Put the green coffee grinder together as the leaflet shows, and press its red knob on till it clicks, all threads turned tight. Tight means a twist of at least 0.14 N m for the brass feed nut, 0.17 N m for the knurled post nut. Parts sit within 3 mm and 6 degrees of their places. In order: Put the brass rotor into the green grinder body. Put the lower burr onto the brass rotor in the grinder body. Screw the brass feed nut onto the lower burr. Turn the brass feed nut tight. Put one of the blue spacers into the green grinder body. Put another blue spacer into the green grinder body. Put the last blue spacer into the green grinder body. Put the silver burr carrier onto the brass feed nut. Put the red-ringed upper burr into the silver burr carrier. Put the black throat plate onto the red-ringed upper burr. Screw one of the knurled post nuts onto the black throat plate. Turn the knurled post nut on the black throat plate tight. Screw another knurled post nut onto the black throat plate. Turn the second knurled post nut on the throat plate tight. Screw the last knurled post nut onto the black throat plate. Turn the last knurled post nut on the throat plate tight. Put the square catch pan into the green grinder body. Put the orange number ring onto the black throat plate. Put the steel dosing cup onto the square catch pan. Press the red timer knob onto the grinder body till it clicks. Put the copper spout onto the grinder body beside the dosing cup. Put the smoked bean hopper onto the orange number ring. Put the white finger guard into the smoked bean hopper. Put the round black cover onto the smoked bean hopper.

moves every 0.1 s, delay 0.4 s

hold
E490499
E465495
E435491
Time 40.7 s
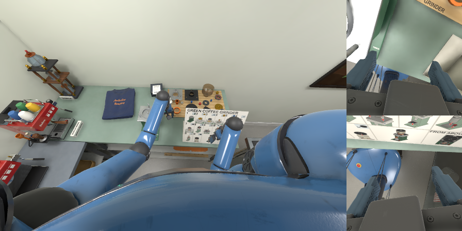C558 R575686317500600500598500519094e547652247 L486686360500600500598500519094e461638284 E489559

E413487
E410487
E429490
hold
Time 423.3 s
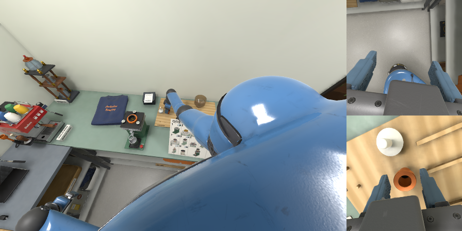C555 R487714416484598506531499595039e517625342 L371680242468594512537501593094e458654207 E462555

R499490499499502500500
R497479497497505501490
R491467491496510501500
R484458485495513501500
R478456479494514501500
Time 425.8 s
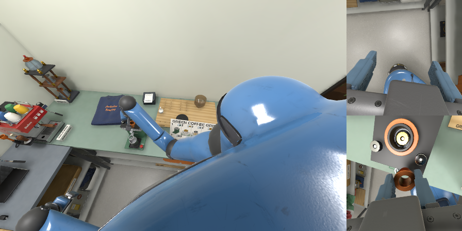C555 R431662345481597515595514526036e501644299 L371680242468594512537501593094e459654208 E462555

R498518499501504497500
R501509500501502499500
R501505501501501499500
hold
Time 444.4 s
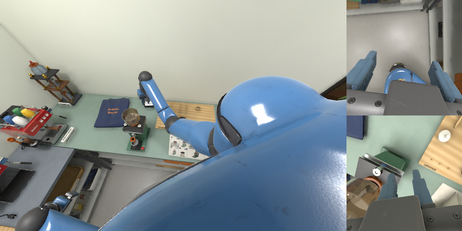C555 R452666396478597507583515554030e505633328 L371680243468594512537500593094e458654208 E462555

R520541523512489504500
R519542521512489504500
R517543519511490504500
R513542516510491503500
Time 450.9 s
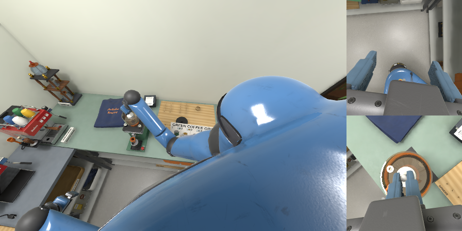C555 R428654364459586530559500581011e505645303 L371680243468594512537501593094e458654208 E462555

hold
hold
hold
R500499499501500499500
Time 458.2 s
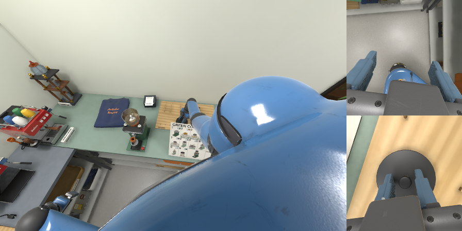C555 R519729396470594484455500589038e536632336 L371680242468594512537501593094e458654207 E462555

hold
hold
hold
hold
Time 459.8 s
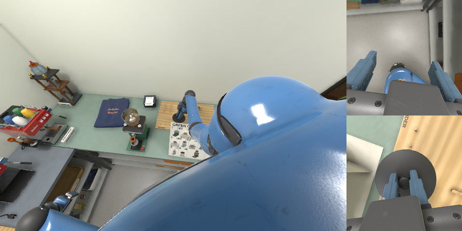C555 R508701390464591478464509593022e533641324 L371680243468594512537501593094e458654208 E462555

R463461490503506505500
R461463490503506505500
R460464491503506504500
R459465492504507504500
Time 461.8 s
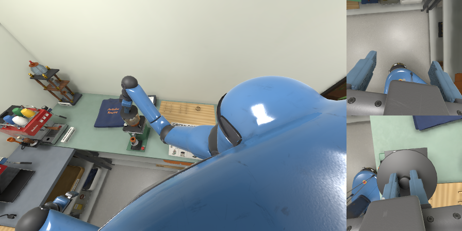C555 R426650365465594500502500600021e496635316 L371680243468594512537501593094e459654208 E462555

hold
hold
R500499500
hold
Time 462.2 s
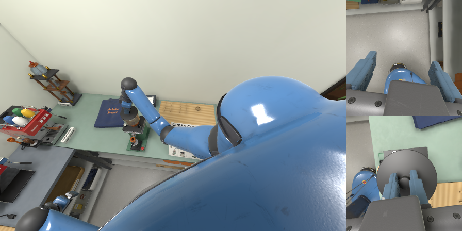C555 R426651364466594501502500600021e495635316 L370680242468594512537501593094e458654207 E462555

R501500500
R501501500
R500502500
R500502500
R501503500
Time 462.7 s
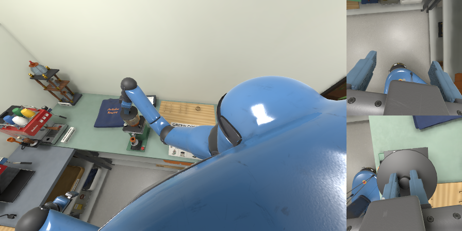C555 R426651364466594501502500600021e496635316 L371680243468594512537501593094e458654207 E462555

R501504500
R500504499
R500503498
R500502497
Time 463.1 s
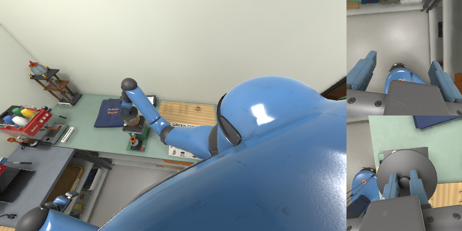C555 R426652364466594501502500600021e496636316 L371680243468594512537501593094e458654207 E462555

R500500498498500500500
R500500500496500500500
R501501502496500500500
R500501502
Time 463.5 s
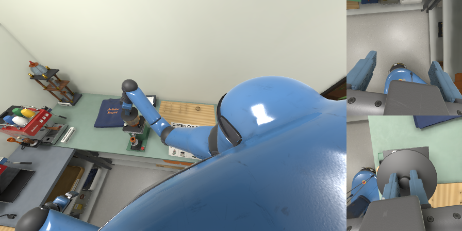C555 R426654364466594501502500600021e496636315 L371680242468594512537501593094e458654207 E462555

R499502501499500500500
R499502500
hold
hold
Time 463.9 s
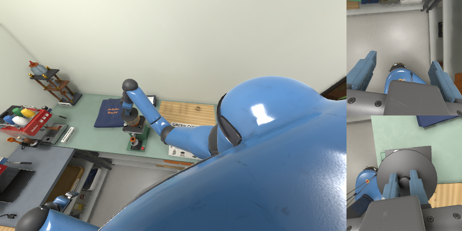C555 R426654364466594496502505600021e496635316 L371680243468594512537501593094e458654207 E462555

R500500500500500500510
hold
hold
hold
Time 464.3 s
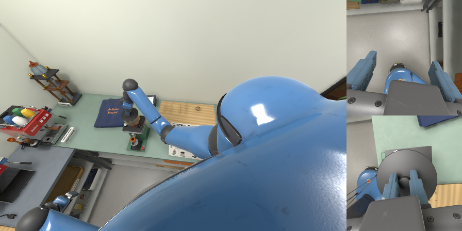C555 R426655364466594496502505600021e496635317 L371680243468594512537501593094e458654208 E462555

hold
hold
R500498500
R500490500
R501480499501500501500
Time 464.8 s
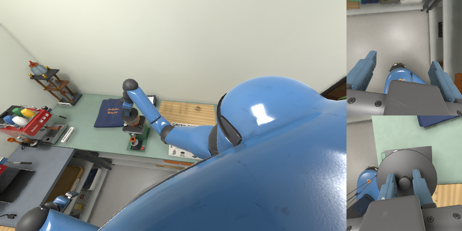C555 R425655364466594496502505600031e496635316 L371680243468594512537501593094e458654207 E462555

R505472496504500505500
R511470490506501509500
R522474481508501512500
R532481473509500512500
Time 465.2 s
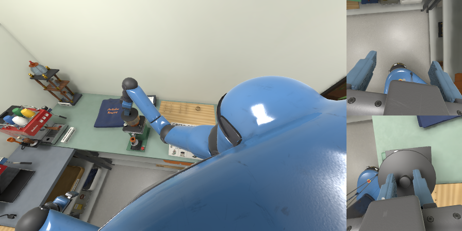C555 R426650364465594496502505600031e495634317 L371680242468594512537501593094e458654207 E462555

R537489470508500510500
R535497472505500507500
R523506482502499502500
R510511492
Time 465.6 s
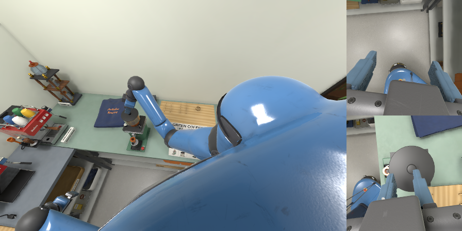C555 R435639357450587507503493600031e505642310 L371680242468594512537501593094e459654207 E462555

R502510498
R500506500500500499500
hold
hold
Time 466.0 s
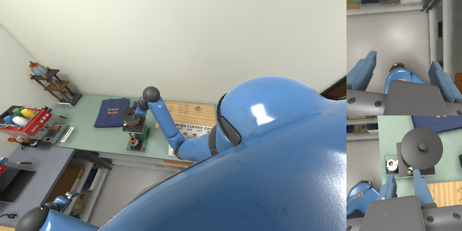C555 R445640349445583511503488599031e514649301 L370680243468594512537500593094e458654208 E462555

R501499499
hold
R502500502500501500540
R508500510500503500540
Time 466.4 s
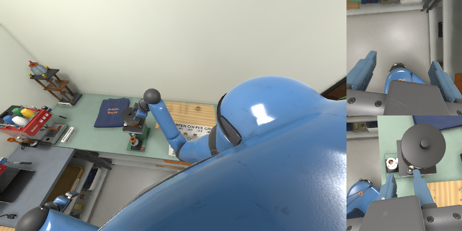C555 R445642348446584511503488599031e515649300 L371680242468594512537501593094e459654207 E462555

R517500520500506500540
R527500529500510500540
R534500534500512500538
R538499534500513500500
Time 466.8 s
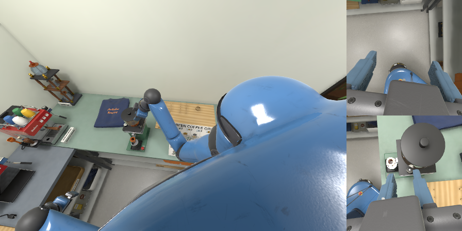C555 R447642350446584513505488599041e516649300 L371680243468594512537501593094e458654208 E462555

R539499532500513500500
R537500529500512500500
R534500524500511499500
R528500518500509499500
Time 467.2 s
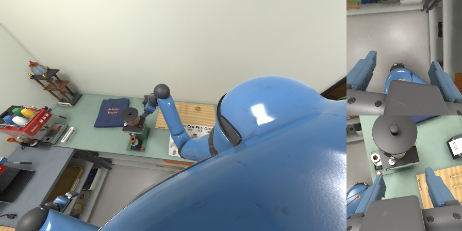C555 R461642364449583521522489597071e520649303 L371680243468594512537501593094e458654207 E462555

R520500512501506500500
R511500506501503500500
hold
hold
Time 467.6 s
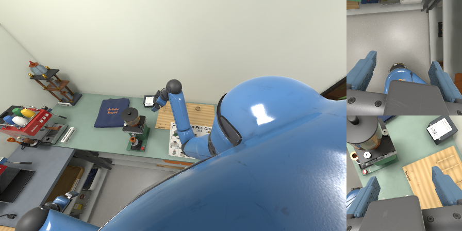C555 R476642375453584529537489592094e524649305 L371680243468594512537501593094e458654207 E462555

hold
hold
hold
hold
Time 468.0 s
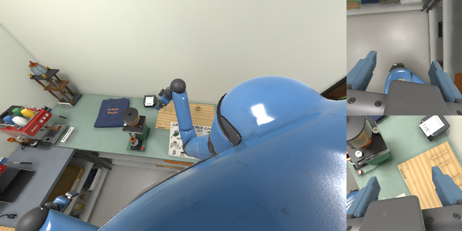C555 R479642377454583531540488591094e525649305 L370680243468594512537501593094e458654208 E462555

hold
hold
hold
hold
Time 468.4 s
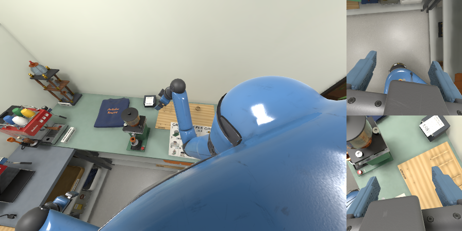C555 R479642377454583531540488591094e525649305 L371680243468594512537501593094e458654207 E462555

hold
hold
hold
hold
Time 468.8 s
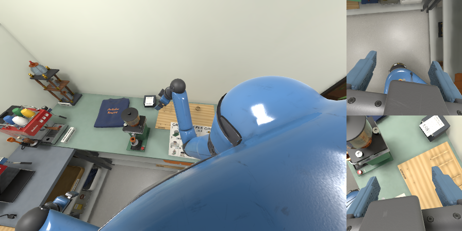C555 R479642377454583531540488591094e525649305 L371680243468594512537501593094e458654207 E462555

done
